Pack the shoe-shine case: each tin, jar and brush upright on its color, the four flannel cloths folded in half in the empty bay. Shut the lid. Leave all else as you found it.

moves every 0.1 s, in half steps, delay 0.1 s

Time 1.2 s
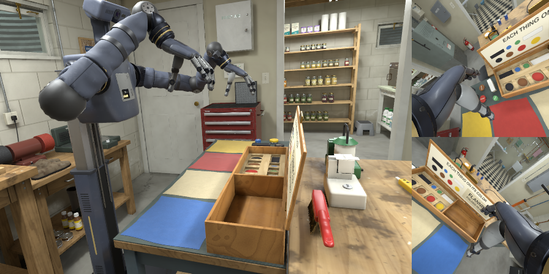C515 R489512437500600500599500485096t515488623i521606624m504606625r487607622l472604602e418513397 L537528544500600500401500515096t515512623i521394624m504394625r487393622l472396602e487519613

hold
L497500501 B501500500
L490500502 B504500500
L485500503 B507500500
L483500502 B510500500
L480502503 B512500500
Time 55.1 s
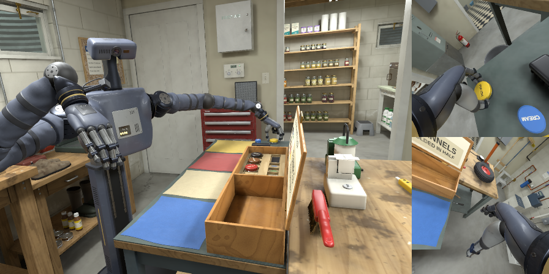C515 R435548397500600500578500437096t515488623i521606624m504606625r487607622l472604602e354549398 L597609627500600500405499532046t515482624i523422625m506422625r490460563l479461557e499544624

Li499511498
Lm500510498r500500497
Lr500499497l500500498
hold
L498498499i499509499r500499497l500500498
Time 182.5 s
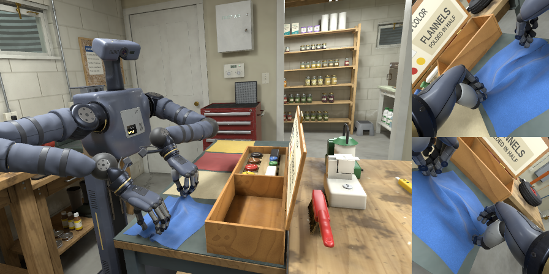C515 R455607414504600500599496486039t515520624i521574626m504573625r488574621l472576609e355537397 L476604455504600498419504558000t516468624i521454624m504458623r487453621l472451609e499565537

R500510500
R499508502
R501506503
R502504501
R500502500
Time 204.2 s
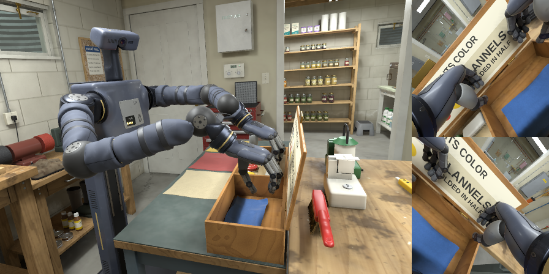C515 R530572396518598494597481487027t515526625i521568625m504568625r488568622l472570609e421549402 L545572440518598494420519557027t515474624i521432625m504432625r487432622l473430609e505526537

hold
hold
hold
hold
R488500505t500495500i500505500m500505500r500506500l500505500 L488498505499500502500t500507500i500493500m500493500r500492500l500493500
R476500510502498501500t500492500i500509500m500509500r500509500l500509500 L476500507t500508500i500492500m500491500r500491500l500491500
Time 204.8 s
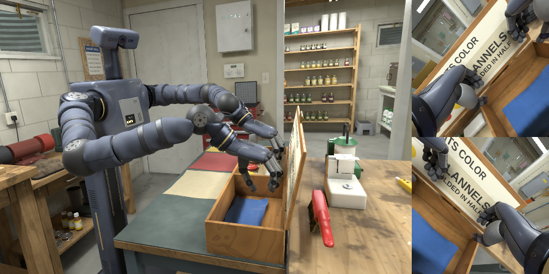C515 R530572396518598494597481487027t515526625i521568625m504568625r488568622l472570609e420549402 L544572440518598494420519557027t515474624i521432625m504432625r487432622l473430609e505526538

R460502515 L459502512502500501500
R445502518499498502500 L445504518501500503500t500504500
R430504524501498503500 L429506526501498503500
R421506533501498503500 L421506533503498504500e510490524
R425510544500498504500 L425508544
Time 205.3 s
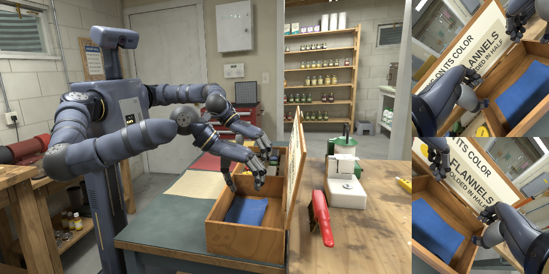C515 R516573401517598495598483488044t515518625i521576625m504576625r488576622l472579609e404550397 L530573445516598494419517556044t515483624i521424625m504423625r487423622l473421609e508525544

R432510554502498505500 L432510554503500504500
R447512569502498505500 L448514567502498505500
R461514577502496505500 L463514578502498505500
R474514583503496506500 L474516583503498506500e518502564
R481514585502498505500 L481516587503498506500e515498569
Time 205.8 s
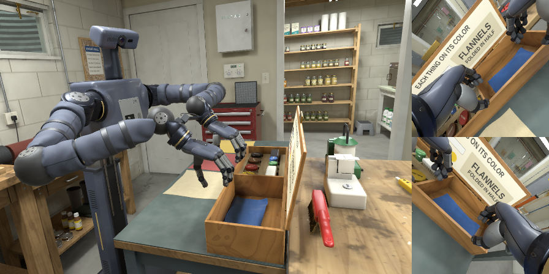C515 R500577419513599496599486491044t515518625i521577625m504576625r488576622l472579609e397551396 L515576462513599495418514556044t515483624i521424625m504423625r487423622l473421609e513526558

R484514585502498505500 L485514587502498505500e514500576
R484514585 L485514587502498505500e510502575
R484512585502498505500 L485516587503498506500
R483514586 L485516587
R482520584502498505500 L483520586503498504500
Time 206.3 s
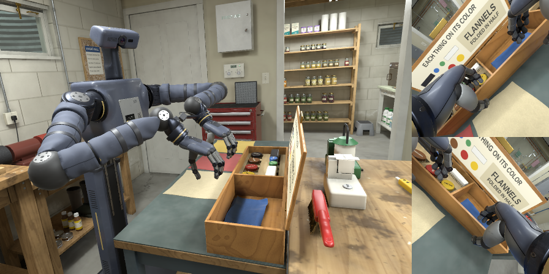C515 R495580442509600497599491492044t515518625i521577625m504577625r488576622l472579609e405556399 L510580486509600496416509554044t515483624i521424625m504423625r487423622l473421609e515528579

R481526583502498505500 L481526583503498506500
R478534579 L479536577
R476544574501498503500 L477544572503500504500e487520566
R476552566 L476552566e486522560
R477556560501500503500 L476556562501500503500e481528556
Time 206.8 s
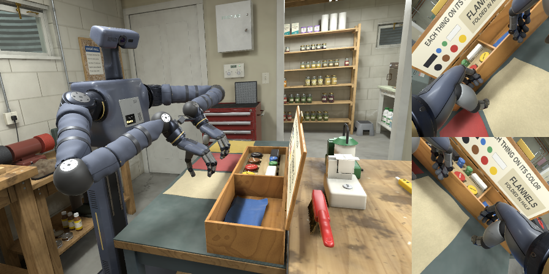C515 R490589462506600498600494493044t515518625i521577625m504577625r488576622l472579609e412563405 L505588506506600498416506554044t515483624i521424625m504423625r487423622l473421609e512532595

R477552551503500504500 L479554552501500503500e482528547
R481546544 L482546542501500503500e484520534
R486534531501500503500 L486532531501500503500
R490522519e502522517 L490522519
R495512509 L495512509
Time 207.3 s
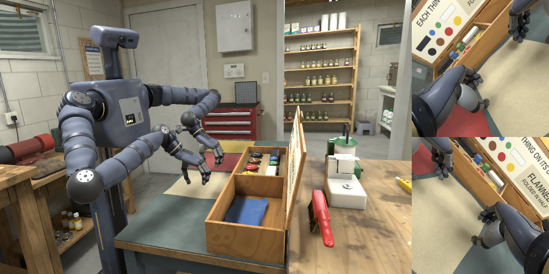C515 R484602476504600499600496493044t515518625i521577625m504577625r488576622l472579609e414574412 L499602520503600498416504554044t515483624i521424625m504423625r487423622l473421609e507538608

hold
hold
hold
R500504500 L500504500
R500508500 L500508500
R498516499 L500516500
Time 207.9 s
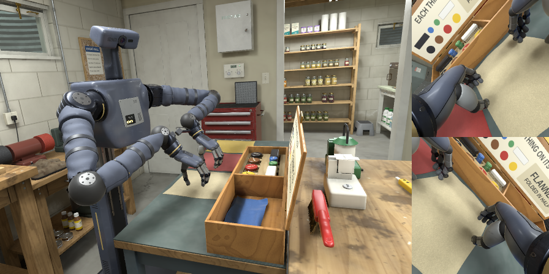C515 R484603477504600500600496493044t515518625i521577625m504577625r488576622l472579609e414574413 L499604521503600499416503554044t515483624i521424625m504423625r487423622l473421609e507539608

R498522499 L500520500
R497522501 L500522500502498501500
R497520501 L500522500
R500518500497500501500 L500518500
R500512500 L498512499
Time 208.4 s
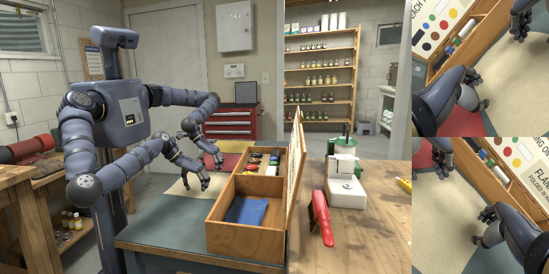C515 R484609477503600499600497493044t515518625i521577625m504577625r488576622l472579609e412576413 L499609521503600499415503553044t515483624i521424625m504423625r487423622l473421609e507543607

R499506502
hold
L500500500
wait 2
R500502500 L500502500
R500506500
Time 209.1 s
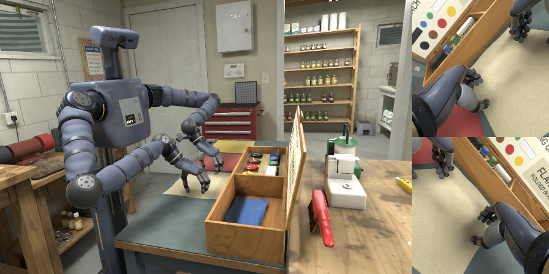C515 R484610477503600498600497493044t515518625i521577625m504577625r488576622l472579609e412576413 L499610520503600499415503553044t515483624i521424625m504423625r487423622l473421609e507543607

R500508500 L500502500
R500508500 L500502500
L500504500
Rt500500499
R501508498 L501502498
